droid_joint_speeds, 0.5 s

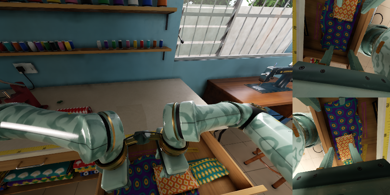R joints 89 33 -71 140 131 -125 57, 343 -86 225, 1 12 -99, 100 1 1, 43. L joints 106 22 -88 132 122 -102 53, 341 26 224, 1 -13 -99, -100 -2 0, 43. Torso joints 197. Base. Head -10 35. Camera 218 -13 587, 81 -14 -57, -17 -98 0

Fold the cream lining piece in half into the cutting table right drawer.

[0.01, -0.02, -0.01, -0.01, 0.00, 0.00, 0.01, 0.61, 0.00, 0.02, 0.00, 0.01, 0.00, 0.00, 0.00, 0.61, 0.000, 0.000, 0.024, 0.003, 0.00, 0.00]
